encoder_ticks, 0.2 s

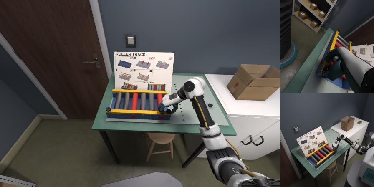R joints 18 28 108 67 -104 -51, 436 -254 97, 0 -1 -100, 25 97 0, 38, tips 11 17 125, 24 71 126, 6 71 125, -10 40 66, -21 39 60. Torso joints 448. Base. Camera 73 -22 653, 69 -14 -71, -20 -98 0
2258,2371,3280,2808,865,1467,38,11,17,125,24,71,126,6,71,125,-10,40,66,-21,39,60,448,0,0,2048

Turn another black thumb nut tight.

2217,2431,3312,2864,904,1482,32,16,23,124,23,71,125,6,70,126,-10,40,66,-22,39,59,448,0,0,2048
